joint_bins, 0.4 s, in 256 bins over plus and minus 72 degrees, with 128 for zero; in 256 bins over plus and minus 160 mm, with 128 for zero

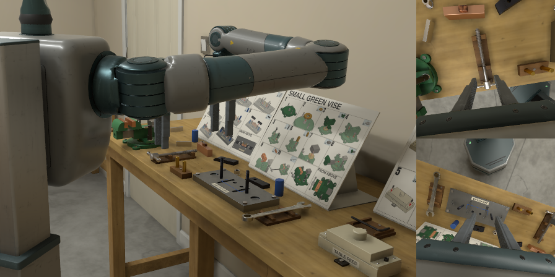R joints 97 51 -87 118 -82 95 -82, 525 -259 187, 0 0 -100, 50 87 0, 52. L joints 84 11 -86 68 -97 91 16, 707 19 66, -1 0 -100, -66 -75 0, 48. Torso joints 707. Base. Camera -822 -702 535, 91 33 -26, 34 -94 2

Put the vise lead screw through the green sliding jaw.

128 128 128 128 128 128 128 103 128 128 128 128 128 128 128 96 128 128 128 128
